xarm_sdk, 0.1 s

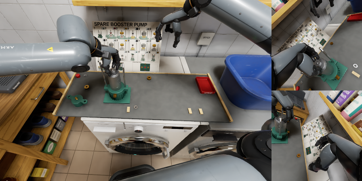R 582 -255 277, 0 -1 -100, 81 58 -1, 67, tips 16 5 124, 27 88 125, 6 89 125, -13 41 67. L 524 4 205, -2 0 -100, -81 58 1, 31, tips 16 -23 123, 26 -71 125, 6 -71 125, -13 -40 66. Base. Head -12 52. Camera 123 -15 546, 61 -13 -78, -21 -98 0
right.set_servo_cartesian([581.9, -255.4, 276.5, -179.6, 0.2, 125.4])
right.set_gripper_position(597)
right.move_thumb(16.5, 4.6, 123.5)
right.move_index(27.4, 88.5, 125.2)
right.move_middle(5.6, 88.5, 124.7)
right.move_ring(-13.1, 40.5, 66.7)
left.set_servo_cartesian([523.9, 3.6, 205.5, 179.3, -0.6, -125.7])
left.set_gripper_position(274)
left.move_thumb(16.4, -23.4, 123.2)
left.move_index(25.7, -70.9, 124.7)
left.move_middle(5.6, -70.8, 124.8)
left.move_ring(-13.1, -40.3, 66.5)
base.move(0.0, 0.0, 0.0)
head.move(-12.0, 51.6)

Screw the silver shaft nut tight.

right.set_servo_cartesian([582.6, -255.9, 276.0, -179.6, 0.2, 125.4])
right.set_gripper_position(603)
right.move_thumb(16.6, 4.0, 123.5)
right.move_index(27.7, 88.9, 125.2)
right.move_middle(5.6, 88.7, 124.7)
right.move_ring(-13.2, 40.3, 66.4)
left.set_servo_cartesian([525.4, 2.2, 204.8, 179.7, -0.3, -103.1])
left.set_gripper_position(275)
left.move_thumb(16.4, -23.5, 123.3)
left.move_index(25.7, -70.2, 124.7)
left.move_middle(5.6, -70.9, 124.7)
left.move_ring(-13.1, -40.1, 66.4)
base.move(0.0, -0.1, 0.0)
